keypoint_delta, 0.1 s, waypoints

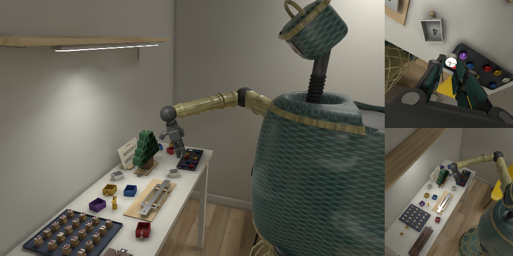R -41 609 1276, 30 95 1, -3 0 100, 25. Base. Camera 722, 1 34 94, 100 -3 0

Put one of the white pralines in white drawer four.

R475506437509499524489499512 B500500500
